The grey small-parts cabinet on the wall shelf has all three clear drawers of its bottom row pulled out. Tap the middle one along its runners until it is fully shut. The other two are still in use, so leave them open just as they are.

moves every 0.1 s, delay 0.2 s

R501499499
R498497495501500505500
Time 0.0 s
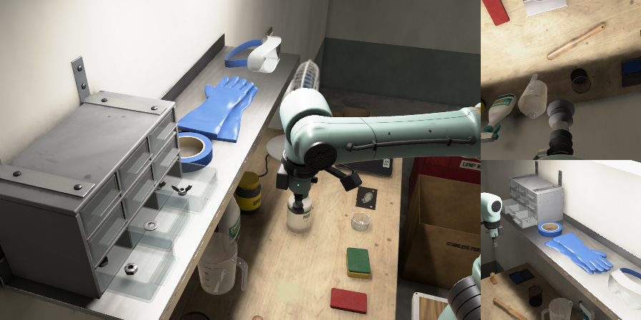C536 R527641410500600500470500405040e621599399

R492494488504500512500
R486490480506500517500
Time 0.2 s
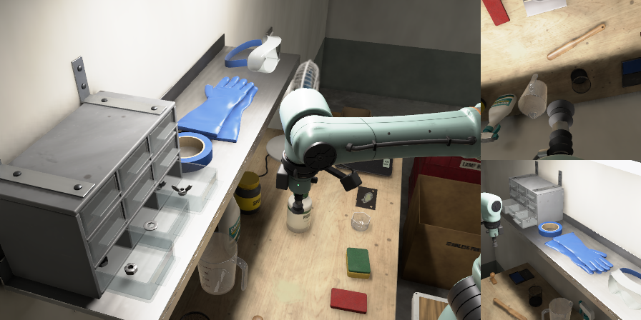C536 R527641409499600500470500405040e620599399

R481487473506500519500
R478485470506500519500
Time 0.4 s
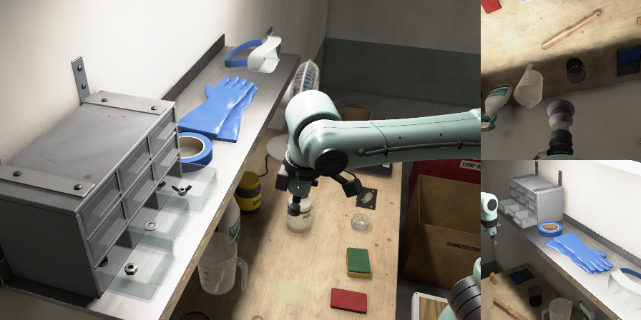C536 R526640407492600503470500405040e623599399

R475486471506500519500
R474486472505500519500
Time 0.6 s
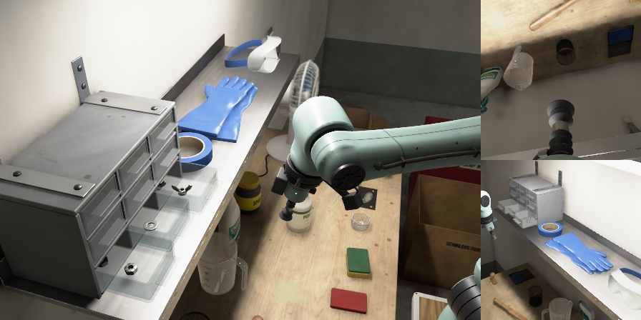C536 R520637400474596508470500405040e626599399

R473486473505500519500
R471487476506500519500
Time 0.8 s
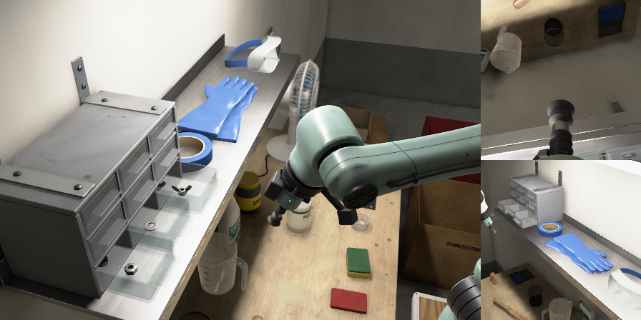C536 R514634394461591513470500405040e626599398

R468488479506500519500
R466490484506500519500
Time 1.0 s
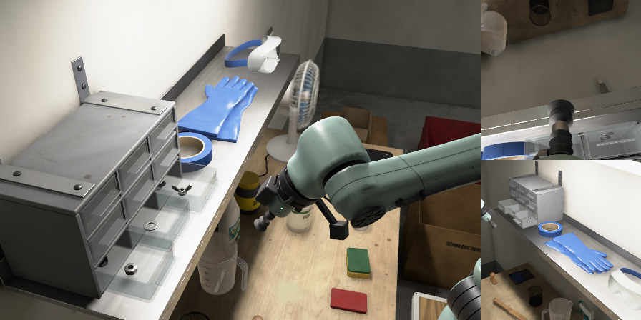C536 R507631388449584516470500405040e626599397

R466492490506499519500
R469494496506499519500
